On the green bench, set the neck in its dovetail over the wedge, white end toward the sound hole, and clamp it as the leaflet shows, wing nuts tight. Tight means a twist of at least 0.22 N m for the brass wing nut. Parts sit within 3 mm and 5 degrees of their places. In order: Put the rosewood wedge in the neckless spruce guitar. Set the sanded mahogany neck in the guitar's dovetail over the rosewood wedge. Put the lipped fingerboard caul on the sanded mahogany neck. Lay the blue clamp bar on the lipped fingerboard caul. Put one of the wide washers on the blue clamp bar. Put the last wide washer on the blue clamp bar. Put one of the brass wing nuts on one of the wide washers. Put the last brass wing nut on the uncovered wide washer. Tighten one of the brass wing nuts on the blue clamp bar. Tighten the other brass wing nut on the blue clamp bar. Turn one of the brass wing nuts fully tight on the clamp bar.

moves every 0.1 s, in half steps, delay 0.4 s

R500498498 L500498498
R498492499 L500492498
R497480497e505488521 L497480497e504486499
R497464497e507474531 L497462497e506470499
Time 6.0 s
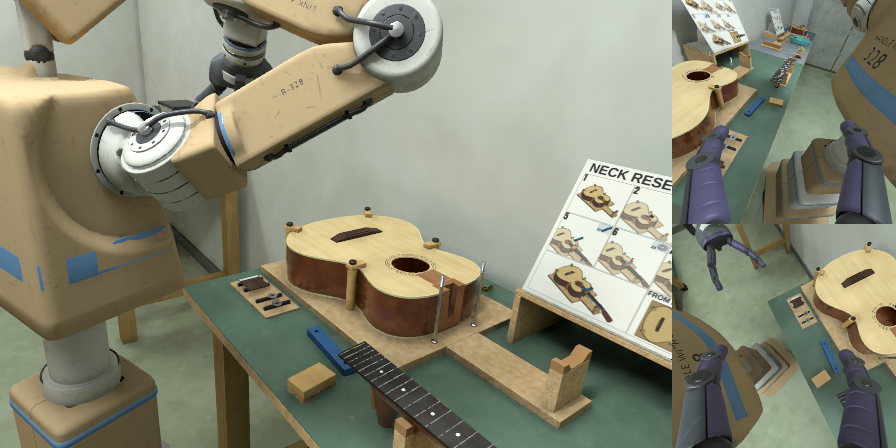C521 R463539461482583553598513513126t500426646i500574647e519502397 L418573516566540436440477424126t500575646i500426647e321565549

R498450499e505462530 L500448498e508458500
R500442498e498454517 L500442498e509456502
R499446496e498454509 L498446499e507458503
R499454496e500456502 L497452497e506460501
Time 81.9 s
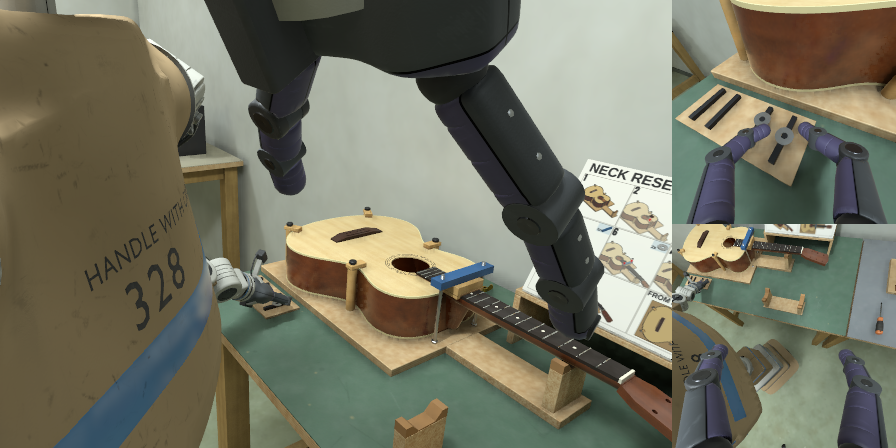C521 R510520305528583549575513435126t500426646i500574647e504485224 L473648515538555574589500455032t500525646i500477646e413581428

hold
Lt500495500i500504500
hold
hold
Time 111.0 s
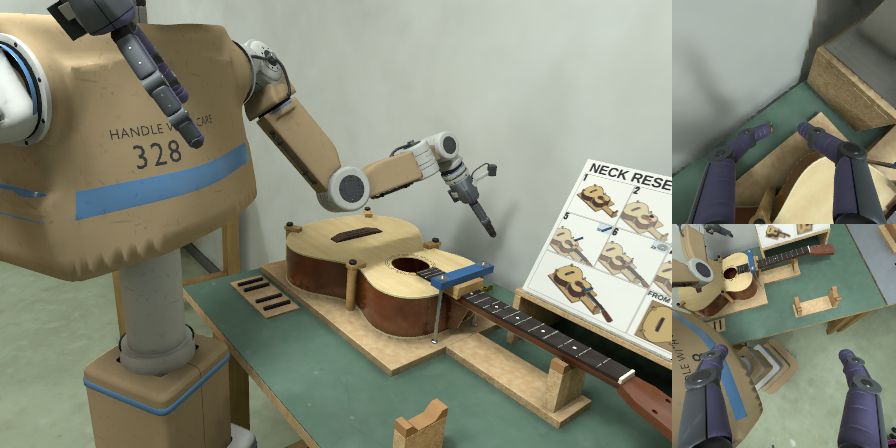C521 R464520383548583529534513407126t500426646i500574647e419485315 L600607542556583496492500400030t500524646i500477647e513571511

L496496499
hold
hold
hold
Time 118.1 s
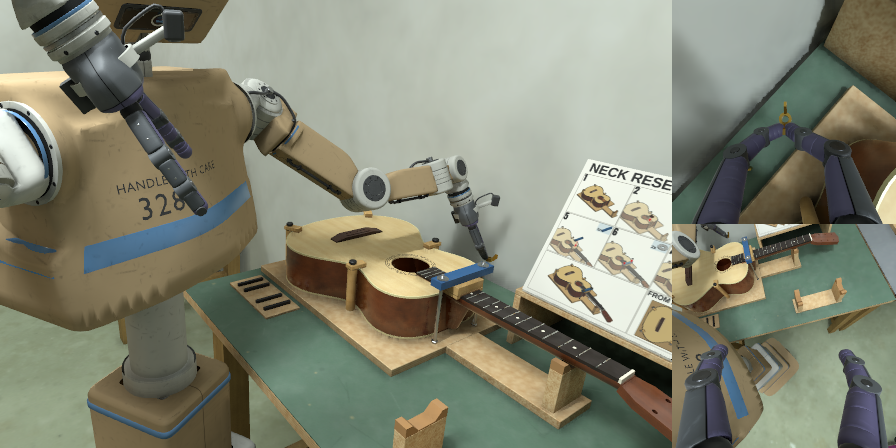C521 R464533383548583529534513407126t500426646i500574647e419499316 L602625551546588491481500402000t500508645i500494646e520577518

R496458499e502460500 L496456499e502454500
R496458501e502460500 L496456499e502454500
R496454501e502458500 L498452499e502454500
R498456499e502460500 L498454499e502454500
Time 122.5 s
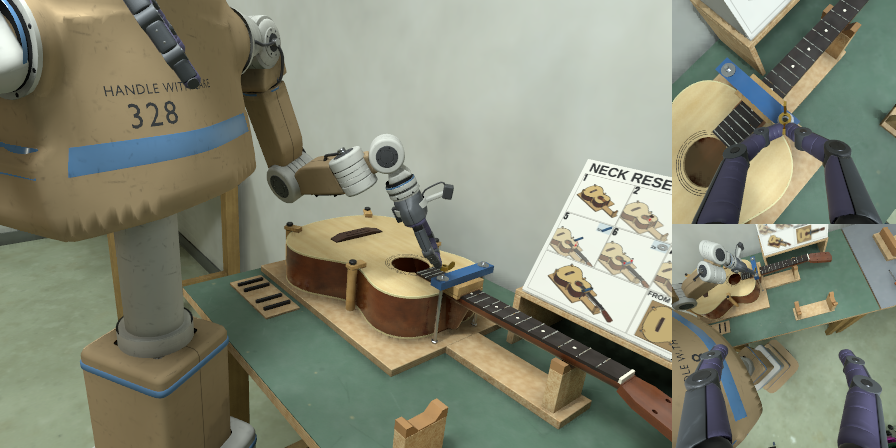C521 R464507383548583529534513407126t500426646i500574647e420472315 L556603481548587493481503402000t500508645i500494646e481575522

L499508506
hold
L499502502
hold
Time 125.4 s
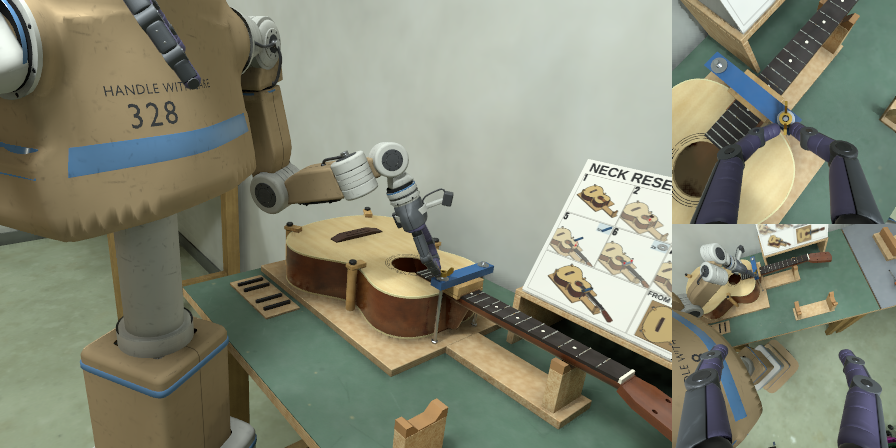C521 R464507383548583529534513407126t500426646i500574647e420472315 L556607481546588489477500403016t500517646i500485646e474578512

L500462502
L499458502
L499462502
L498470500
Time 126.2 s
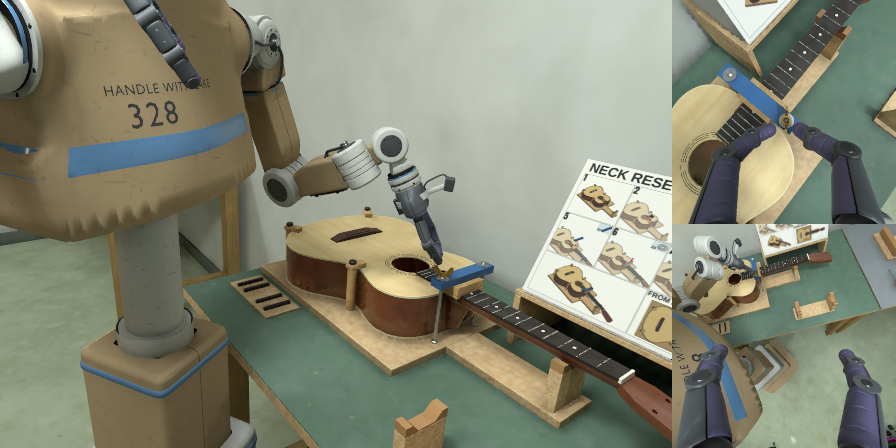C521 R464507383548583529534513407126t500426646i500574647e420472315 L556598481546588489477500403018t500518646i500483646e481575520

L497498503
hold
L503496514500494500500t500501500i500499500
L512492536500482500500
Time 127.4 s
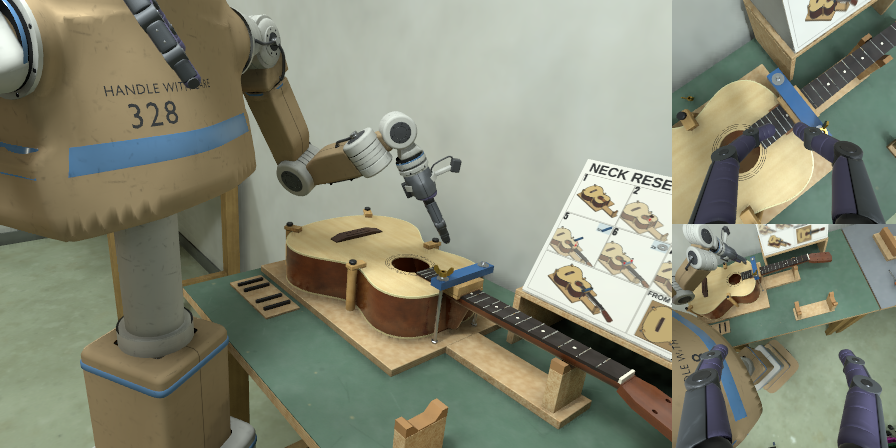C521 R464507383548583529534513407126t500426646i500574647e420472315 L562593499547588503508499400020t500519646i500482646e487571529

L525486574500462500500
L525486572500462500500
L525488572502462500500
L525488572502462500500
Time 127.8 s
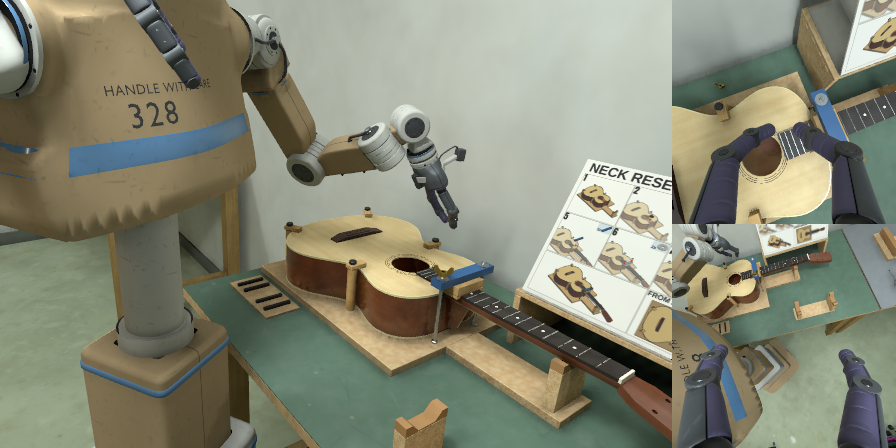C521 R464507383548583529534513407126t500426646i500574647e420472315 L568591515544588516535499406020t500519646i500482646e492566534

L525486574502462500500
L525486574500462500500
L525486572500462500500
L524488570501462498500
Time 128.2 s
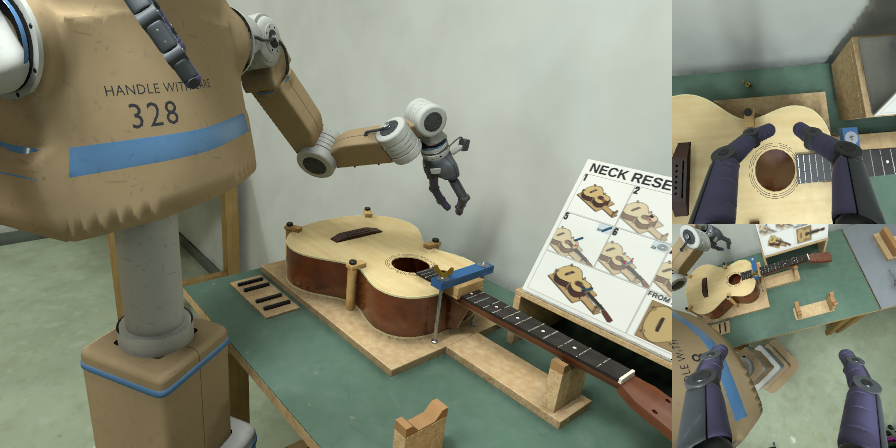C521 R464507383548583529534513407126t500426646i500574647e419472315 L573590530538588528559500420020t500519646i500482646e497562537

L525486572501462498500
L525486572502462500500
L525484572500462500500
L527484574502462500500
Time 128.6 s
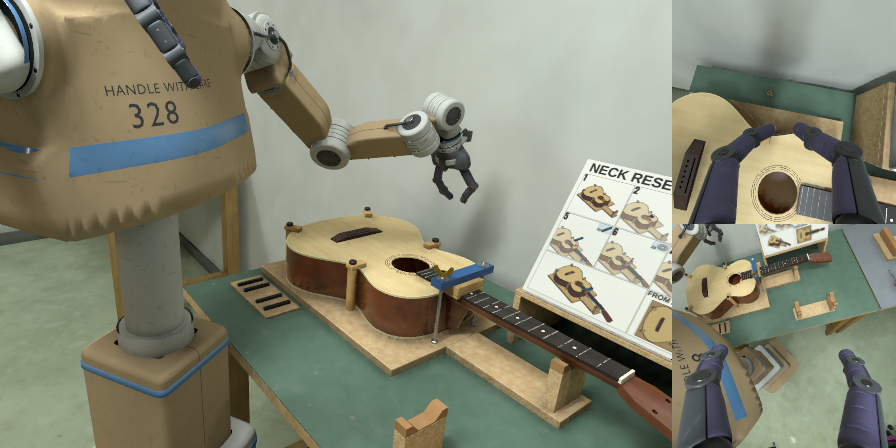C521 R464507383548583529534513407126t500426646i500574647e419472315 L579588546529588537579500439020t500519646i500482646e503557537

L524486570501464498500
R496498499 L520488561501468498500
L514490542502478500500
L504492519
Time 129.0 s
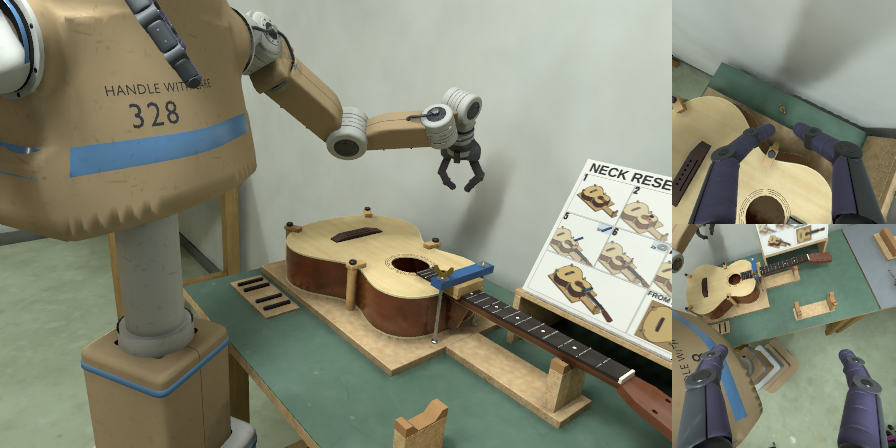C521 R464507383548583529534513407126t500426646i500574647e419472315 L585585561517589543593500463020t500519646i500482646e513550534

hold
hold
hold
hold
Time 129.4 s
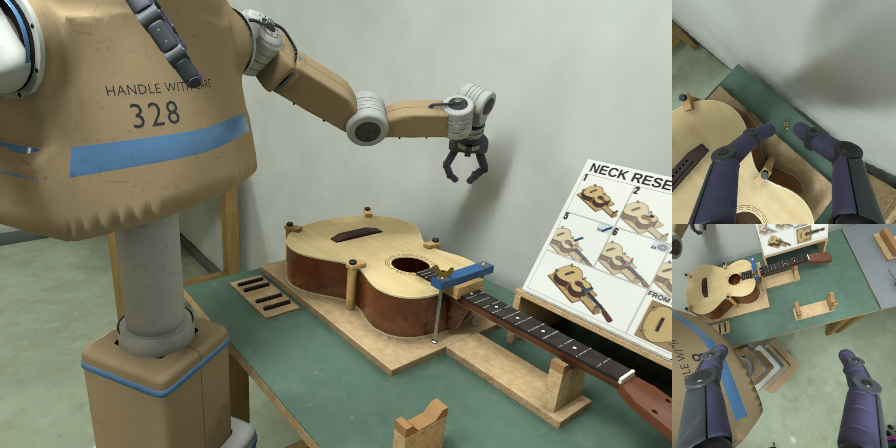C521 R464507383548583529534513407126t500426646i500574647e419472315 L588584571509588546598501479020t500519646i500482646e520542531

hold
L495496495
hold
hold
hold
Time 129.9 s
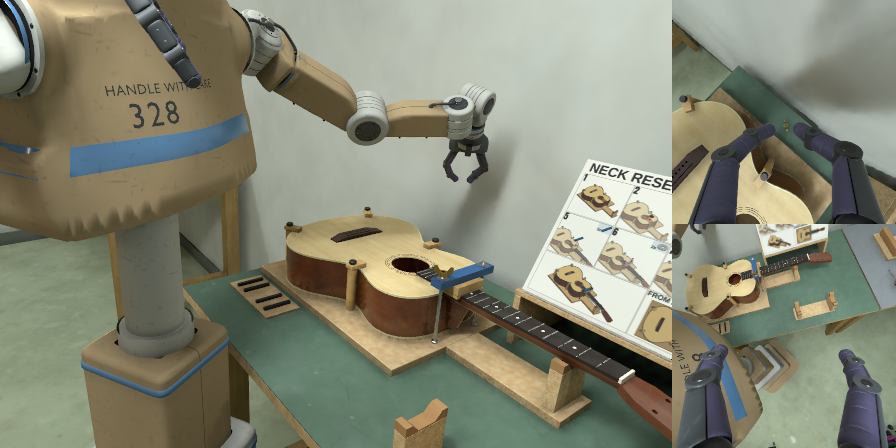C521 R464507383548583529534513407126t500426646i500574647e419472315 L588584571510588546598500479020t500519646i500482646e519542532

R496500499 L498498499
R496508499e502512500 L498506499e506506492
R496520499e502524500 L496516499e508516492
R496532499e502536500 L496528499e508528490
R496540499e502542500 L498538499e509534488
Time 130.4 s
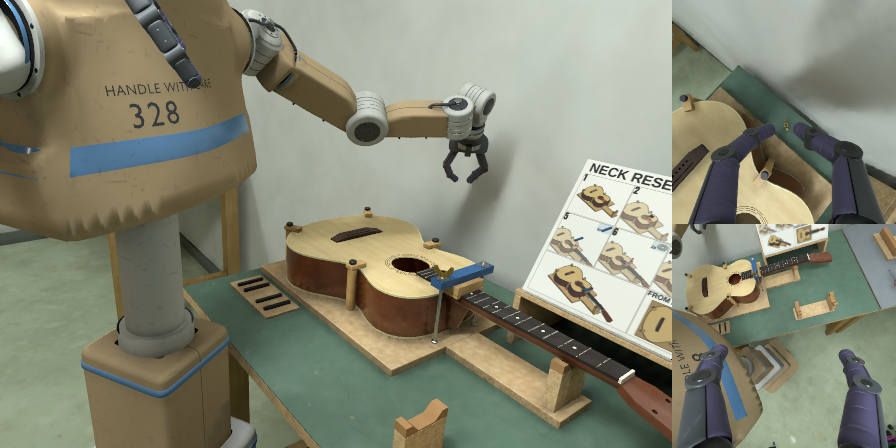C521 R464507383548583529534513407126t500426646i500574647e419472315 L588584570510588546598500479020t500519646i500482646e519543532

R496550499e501550498 L496548499e509540486
R496550499e497548497 L496550499e507540486
R496548499e498548499 L496546499e507542488
R496544499e502548500 L496542499e506540490
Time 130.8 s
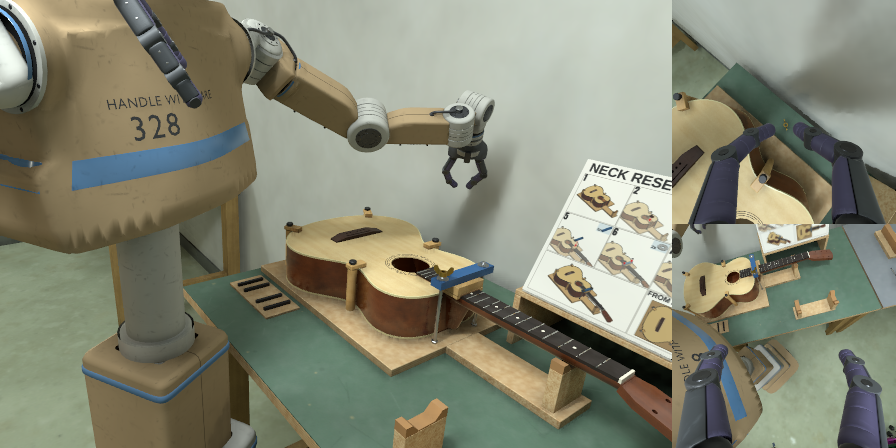C521 R464514383548583529534513407126t500426646i500574647e419478315 L588591571510588546598500479020t500519646i500482646e520548530

R496544501e504548499 L496540499e506540492
R496546501e500548500 L498544499e506540490
R496546499e502548500 L498544499e506540490
R496544499e504548499 L496542499e506540490
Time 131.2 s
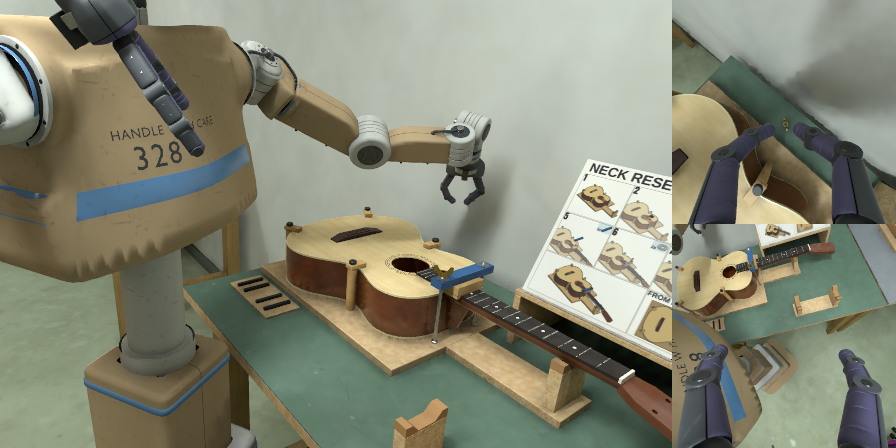C521 R464525383548583529534513407126t500426646i500574647e419488315 L588601571510588546598500479020t500519646i500482646e521557528

R496548499e502548500 L496544499e506542490
R496546499e502548500 L496544499e506542490
R496546499e502548500 L496544499e506540490
R496546499e504550499 L496544499e506540490
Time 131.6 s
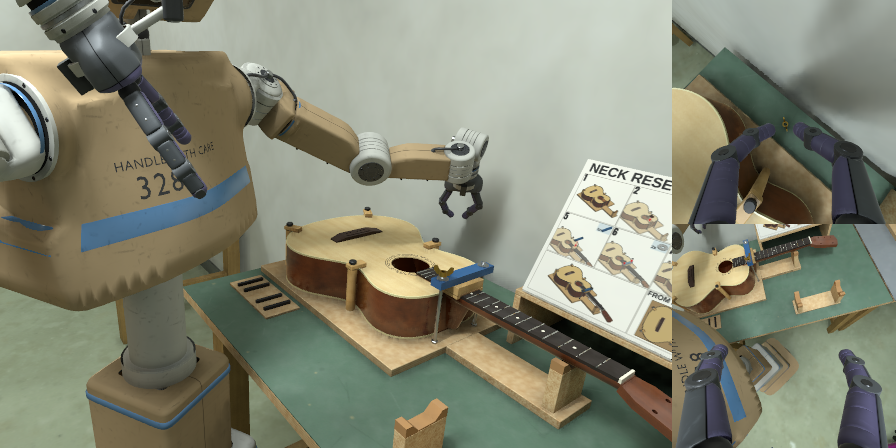C521 R464535383548583529534513407126t500426646i500574647e419498315 L588611571510588546598500479020t500519646i500482646e522566527

R496542499e506548501 L498540499e506538490
R496546499e504548499 L496544499e508538490
R496546501e506548499 L496542499e507538488
R496540501e498544499 L496538499e509536488
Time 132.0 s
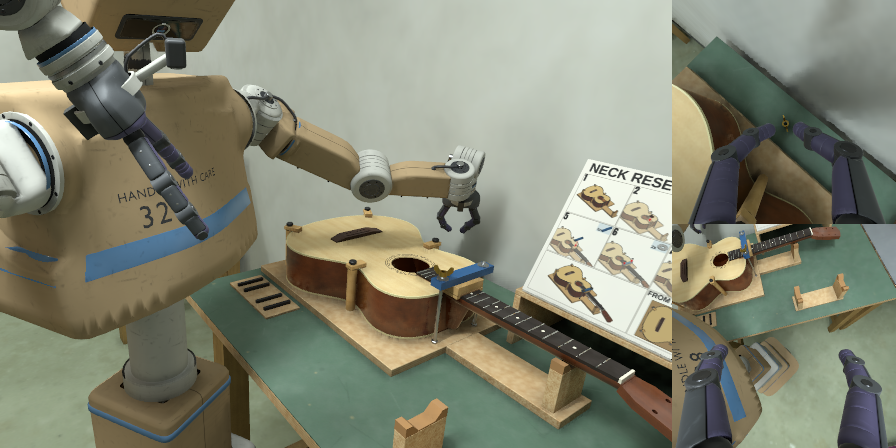C521 R464545383548583529534513407126t500426646i500574647e419508315 L588621571510588546598500479020t500519646i500482646e523575526

R496534499e482536500 L498532499e512530489
R496524499e471524500 L498522499e511518487
R496512499e477510499 L496508499e511502487
Re487502499 Le507494488
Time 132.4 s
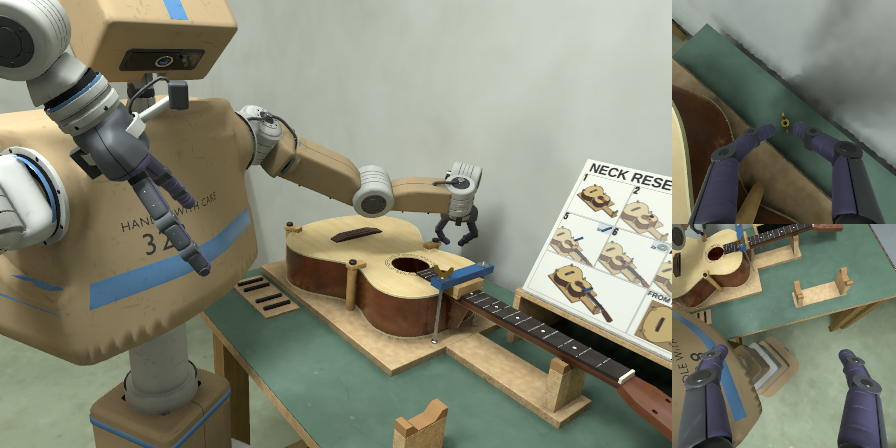C521 R464554383548583529534513407126t500426646i500574647e419518315 L588631571510588546598500479020t500519646i500482646e525584524

hold
hold
L498502499
L500520498500498498500
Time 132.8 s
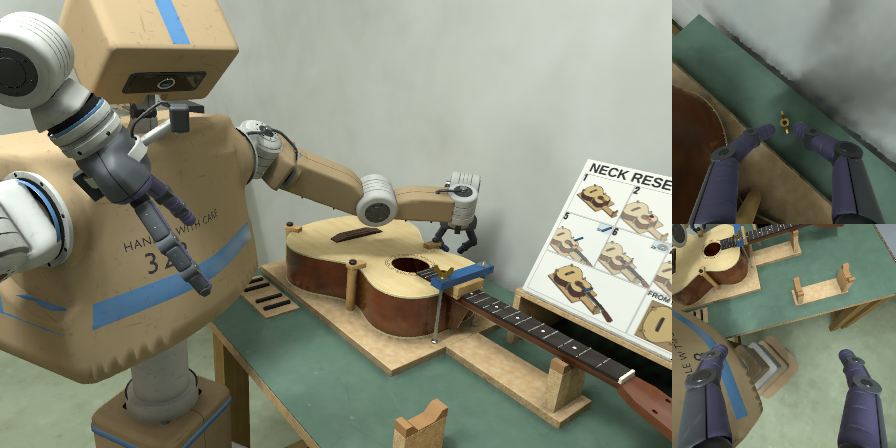C521 R464557383548583529534513407126t500426646i500574647e414520315 L588634571510588546598500479020t500519646i500482646e527586522

L499540496
L499552496498498500500
L500548498
L499538496
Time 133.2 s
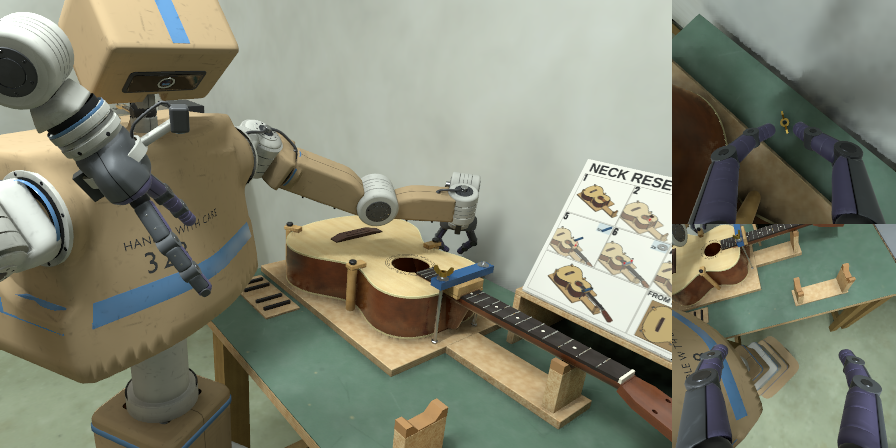C521 R464557383548583529534513407126t500426646i500574647e414520315 L588636570510588546598500479020t500519646i500482646e527586522

L497526497
L496514499501500498500
L496508501
L496502501
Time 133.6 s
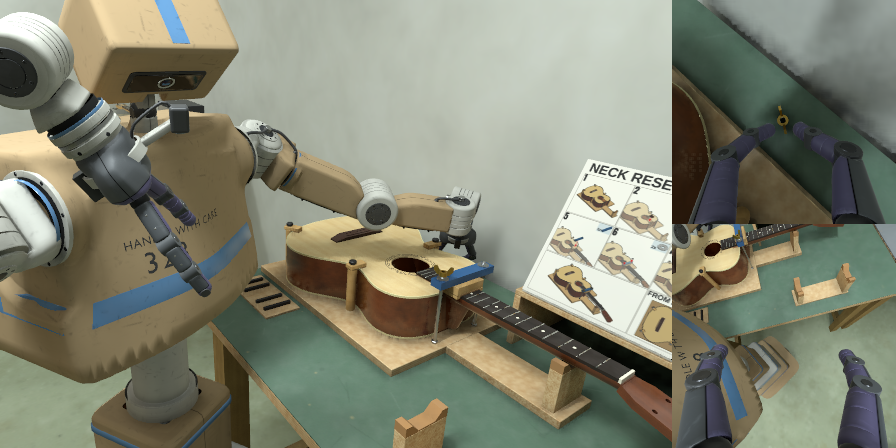C521 R464557383548583529534513407126t500426646i500574647e414520315 L588646570509589545598500480020t500519646i500482646e526588520

hold
hold
Lt500496500i500504500
hold
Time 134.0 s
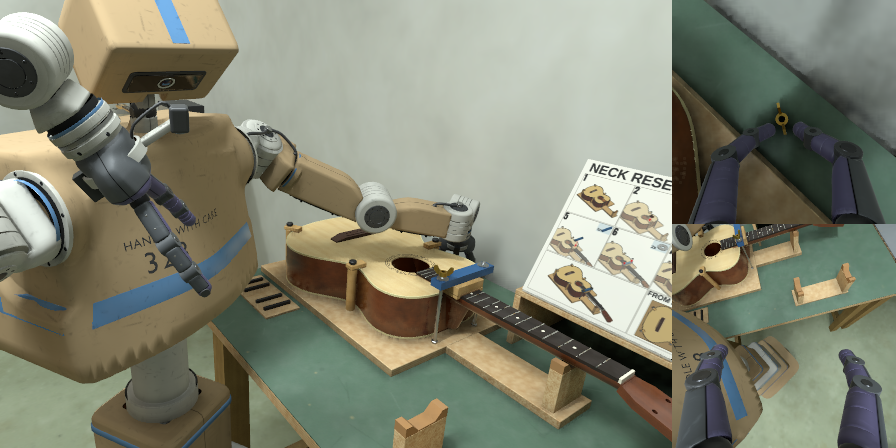C521 R464557383548583529534513407126t500426646i500574647e414520315 L588649570509588546598500480020t500519646i500482646e526589520

Li500504500
Lt500496500i500504500
Li500504500
Lt500496500i500504500
Lt500496500i500504500
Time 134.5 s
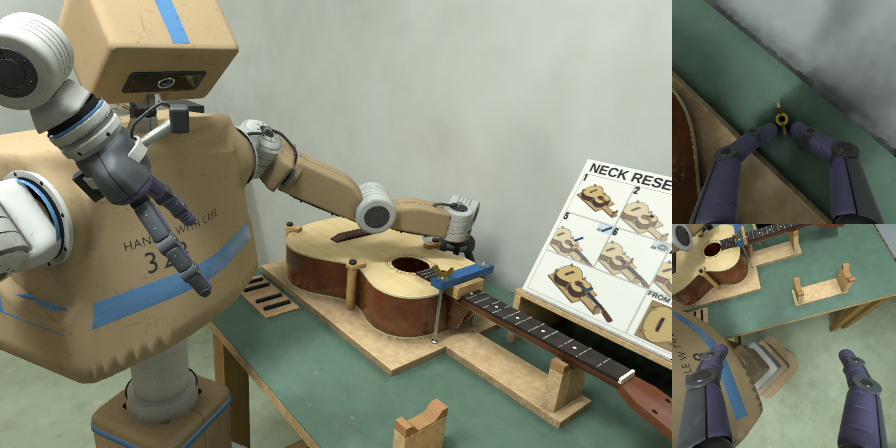C521 R464557383548583529534513407126t500426646i500574647e414520315 L588649570510588546598500480011t500514646i500486646e525589520

Lt500496500i500504500
Lt500496500i500504500
Lt500496500i500505500
L496492499t500496498i500507497
L496484499t500491495i500515492
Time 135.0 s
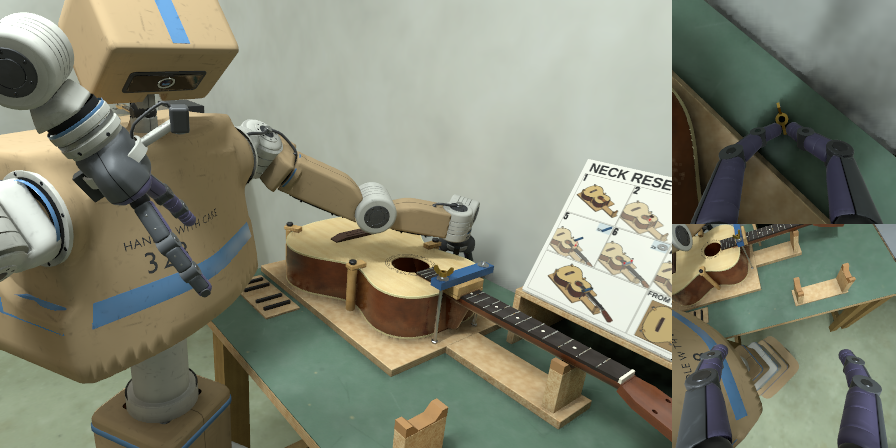C521 R464557383548583529534513407126t500426646i500574647e414520315 L588649570510588546598500480002t500510646i500491646e525589520

L496476499t500487492i500522487
L498468499t500487493i500520488
L498458499t500487494i500521489
L496450501
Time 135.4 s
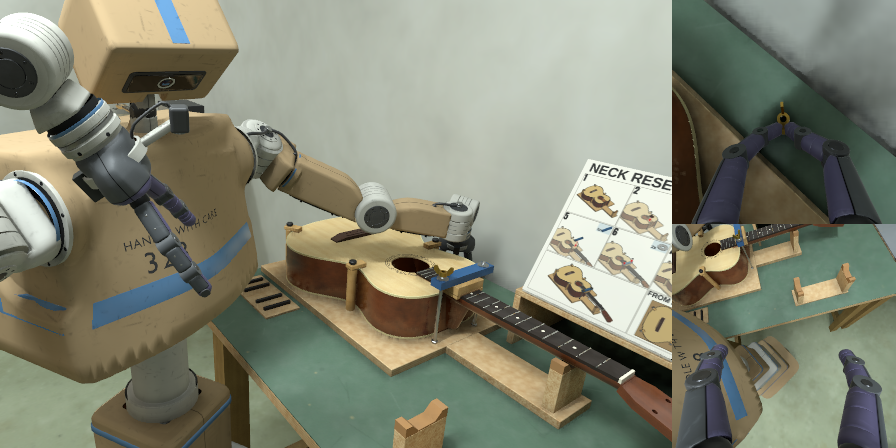C521 R464557383548583529534513407126t500426646i500574647e414520315 L588648570509588546598500480000t500508645i500493646e525589520

L496456501
L496474499
hold
hold
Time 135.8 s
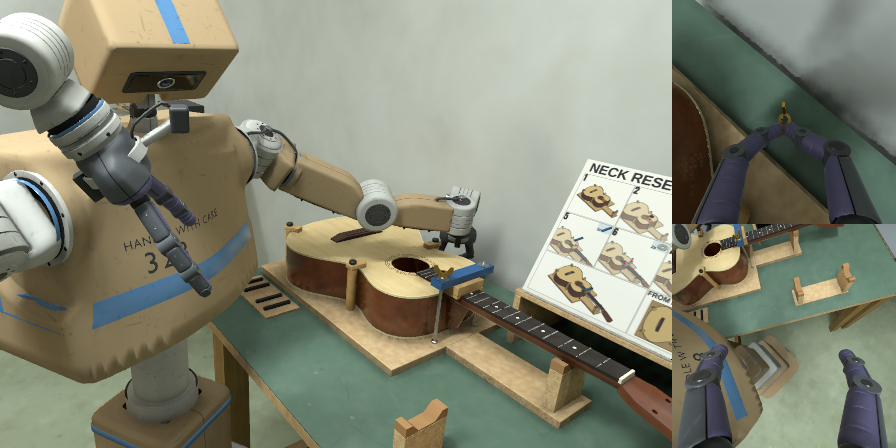C521 R464557383548583529534513407126t500426646i500574647e414520315 L589641570510588546598499480000t500507645i500493646e526587520

hold
R496494501 L496494499
R496488501e508494500 L496486499e505482495
R496476499e512484499 L496474501e508464492
R496466499e514472499 L498462499e508448490
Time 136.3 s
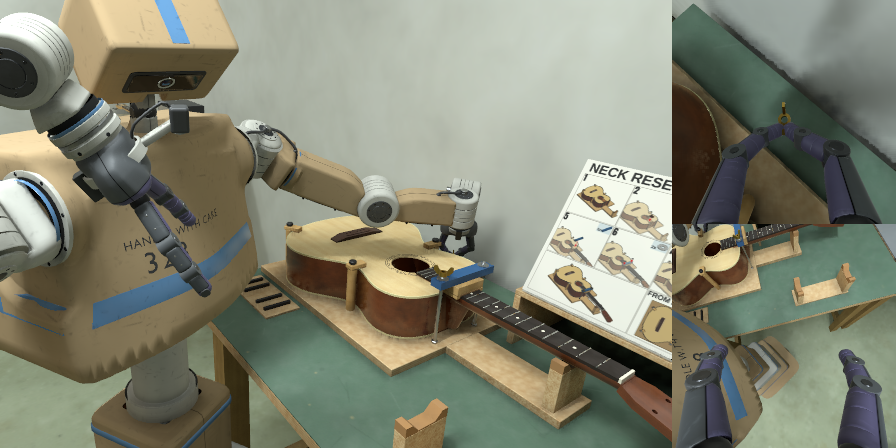C521 R464557383548583529534513407126t500426646i500574647e414520315 L588638570510588546598500480000t500507645i500493646e527586520

R496456499e515462501 L495454497e508442490
R496448501e515458503 L496444499e508436492
R496444501e515456505 L496442499e509436494
R498448500e513458503 L496446499e507440494
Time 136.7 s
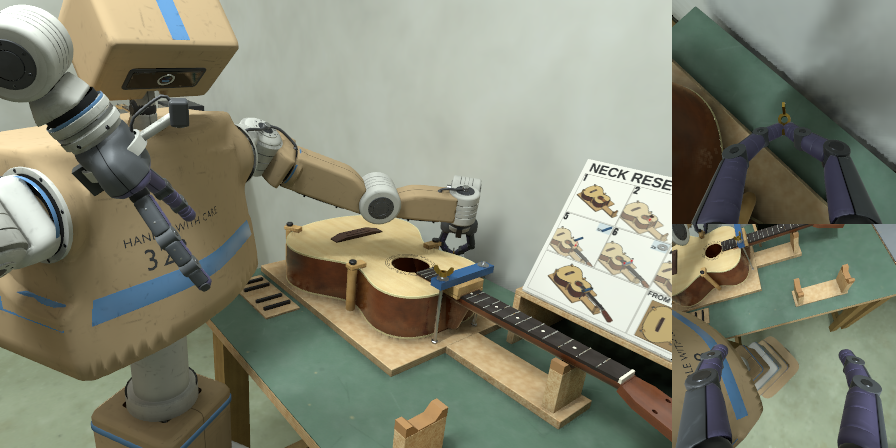C521 R464554383548583529534513407126t500426646i500574647e415517315 L588635570510588546598500480000t500507645i500493646e528580519

R498456499e511460502 L496454499e505444495
R496458499e508462500 L496454499e503446497
R496456499e508460500 L496454499e503446497
R496456499e508460500 L494454499e503446497
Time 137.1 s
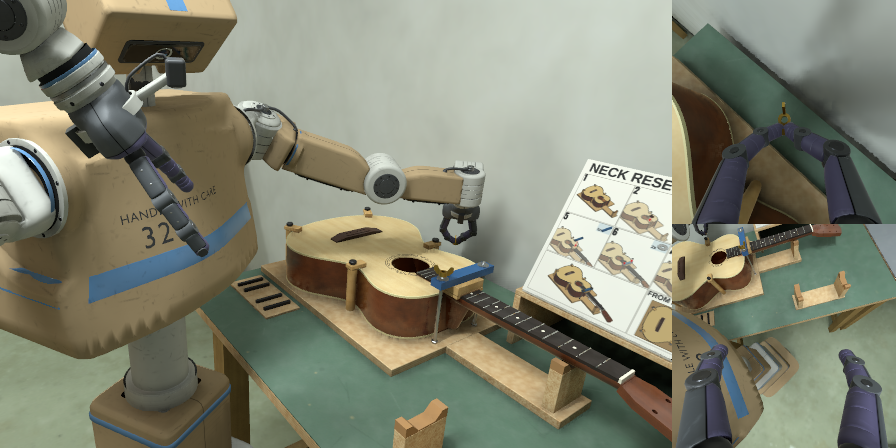C521 R464544383548583529534513407126t500426646i500574647e418508316 L589624570510588546598500480000t500507645i500493646e529568518

R496454499e506458501 L496452499e503446497
R496454501e504458501 L495450497e503446497
R496458501e504460499 L496454499e503448497
R498456499e502460500 L496454499e504448499
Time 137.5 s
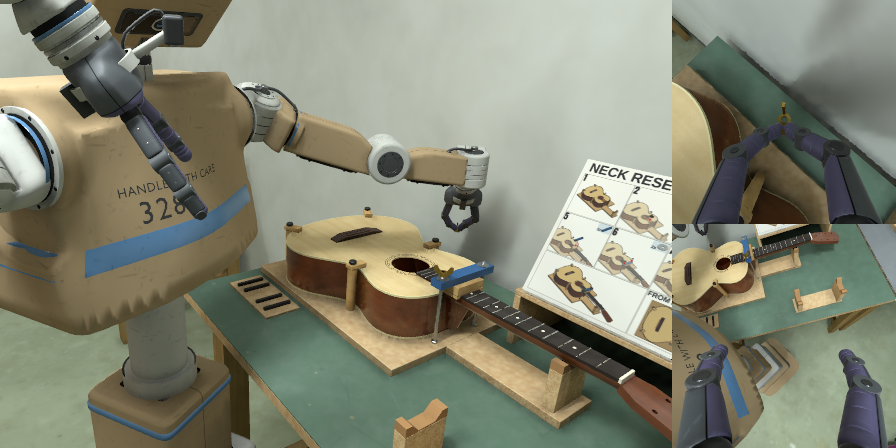C521 R464535383548583529534513407126t500426646i500574647e419499316 L588616570509588546598500480000t500507645i500493646e530557518

R498456499e502460500 L496454499e504448499
R496456499e502460500 L496454499e503448497
R496458499e502462500 L495456497e501450498
R496458499e502462500 L493456497e502450500
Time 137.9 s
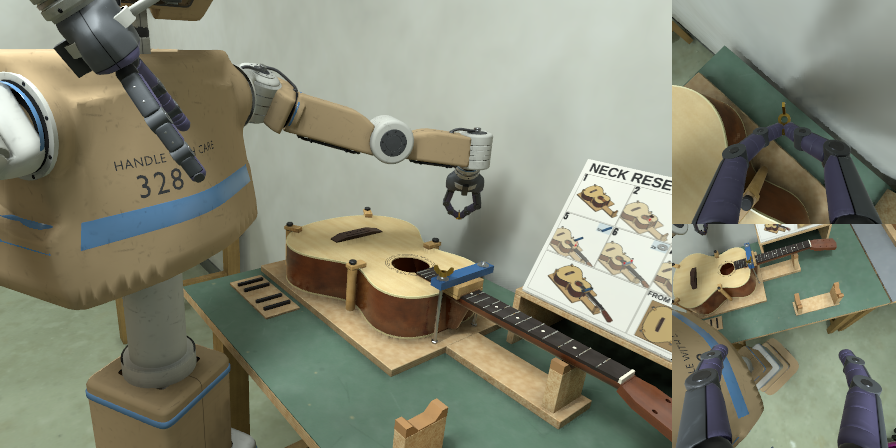C521 R464526383548583529534513407126t500426646i500574647e419490316 L589606570510588546598500480000t500507645i500493646e530547517

R496458501e502460500 L494454499e502448500
R496456501e502458500 L496452499e502444500
R496458499e503462497 L496458499e502446500
R496468499e503466495 L494466499e502450500
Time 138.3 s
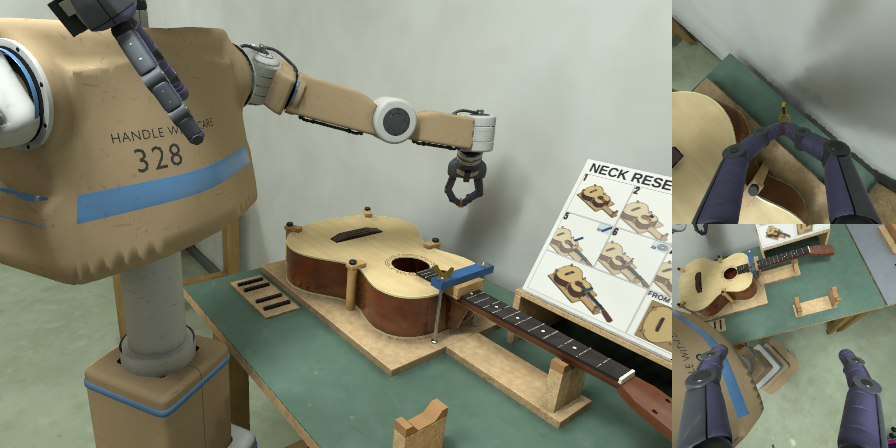C521 R464517383548583529534513407126t500426646i500574647e419482316 L589598570510588546598500480000t500507645i500493646e531537517

R496480499e503478495 L494476499e502464501
hold
hold
hold
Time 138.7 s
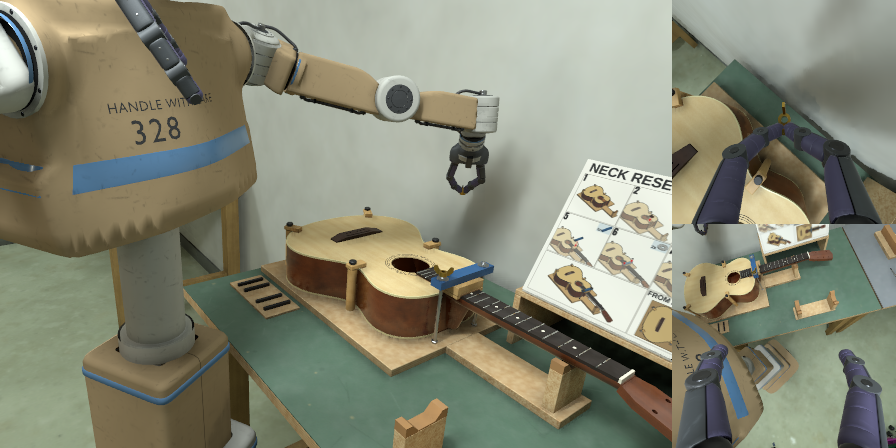C521 R464509383548583529534513407126t500426646i500574647e419473315 L589590570509588546598500480000t500507645i500493646e531526517

hold
hold
Le499508502
Le492528502
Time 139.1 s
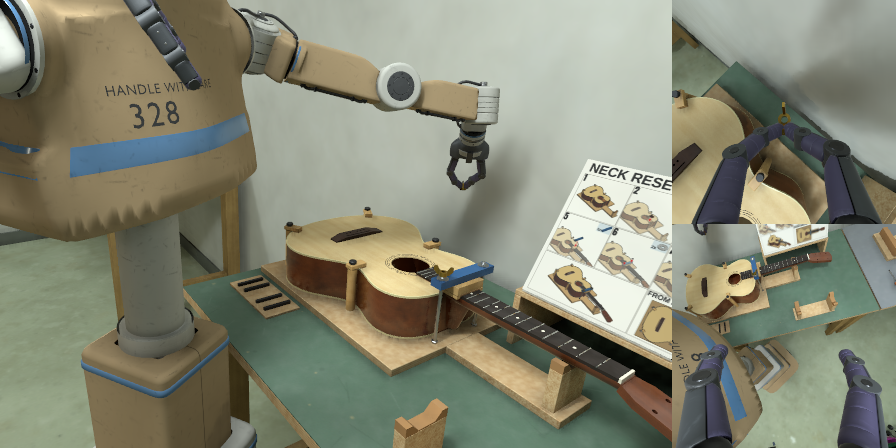C521 R464508383548583529534513407126t500426646i500574647e419472315 L589588570510588546598500480000t500507645i500493646e531524517

Le485544507
L496496499e479550517
Le475548526
Le473544533
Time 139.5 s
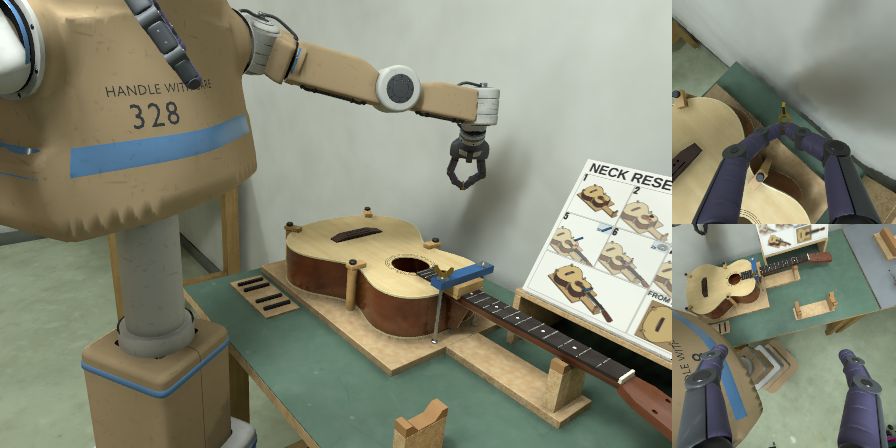C521 R464508383548583529534513407126t500426646i500574647e419472315 L589588570509588546598500480000t500507645i500493646e530527517

Le472538537
L496496499e472532539
Le474526537
L497496495498502499500e474524531
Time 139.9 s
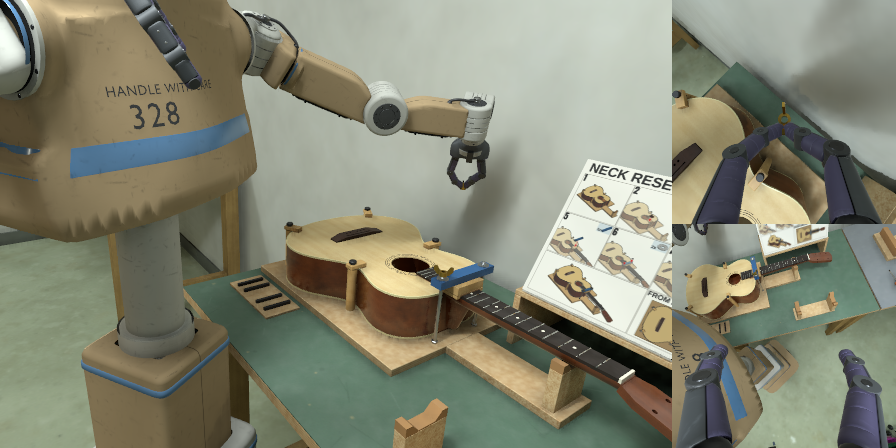C521 R464507383548583529534513407126t500426646i500574647e419472315 L589588570509588546598500480000t500507645i500493646e525537522

L493500471498510499500e475528516
L491504443500518498500e474536504
L486508415500524498500
L485510401500528500500
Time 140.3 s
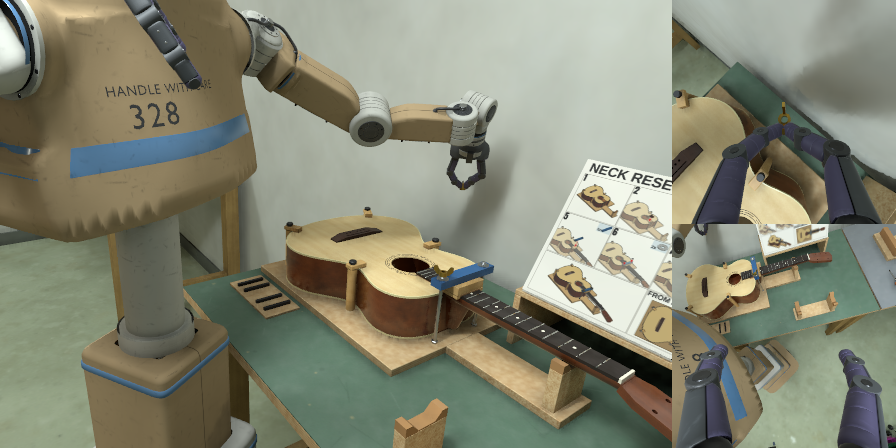C521 R464507383548583529534513407126t500426646i500574647e419472315 L588588569509588546598500480000t500507645i500493646e519543530

L486512394500532500500
L486514396500532500500
L486512394500532500500
L486512396498530500500
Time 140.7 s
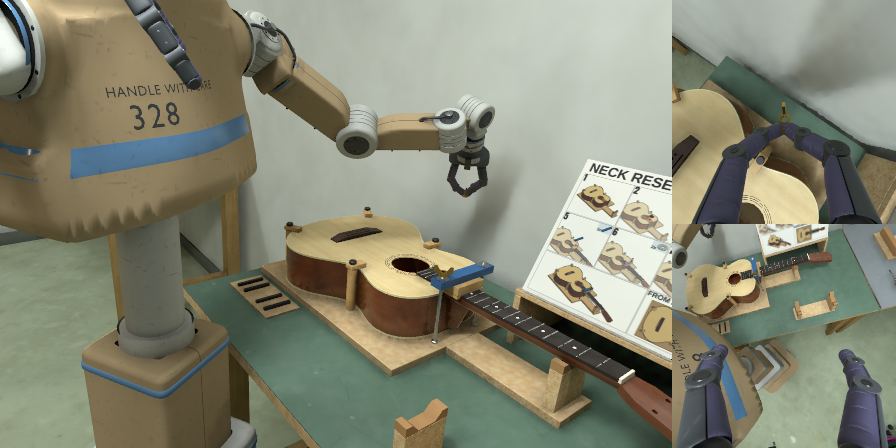C521 R464507383548583529534513407126t500426646i500574647e419472315 L587590554517588544594500465000t500507645i500493646e513552531

L486512394498532500500
L486512394500532500500
L486512396500530500500
L487512398500530500500
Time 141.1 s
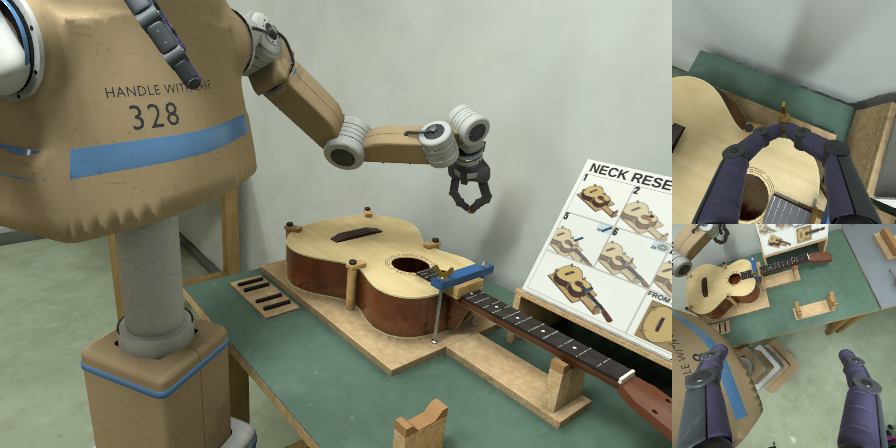C521 R464507383548583529534513407126t500426646i500574647e419472315 L585594532526588540583500444000t500507645i500493646e509557528

L487512400500530500500
L488512412500528500500
L491514436498520500500
L494516464498512500500
